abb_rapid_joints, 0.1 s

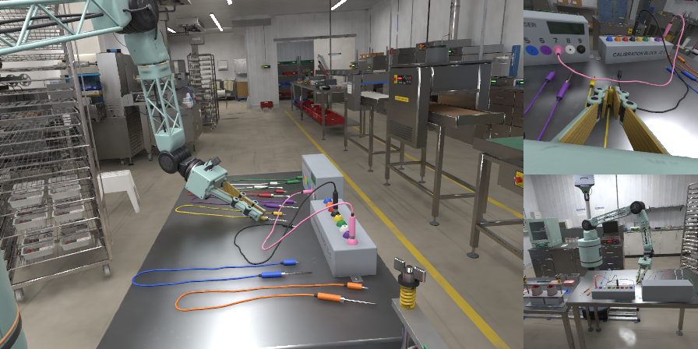R joints 24 73 98 -84 61 170, 597 -568 28, -36 -79 -50, -91 42 0, 12. Torso joints 341. Base. Camera -520 -578 473, 96 -1 -27, -3 -100 -6
MoveAbsJ [23.7,73.1,97.9,-83.9,60.6,169.5], vmax, fine, tool0;
g_MoveTo 12.2;
Set_torso [341.2];
Set_base [0.0,0.0,0.0];

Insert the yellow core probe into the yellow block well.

MoveAbsJ [24.2,69.7,100.4,-83.6,58.5,168.0], vmax, fine, tool0;
g_MoveTo 0.3;
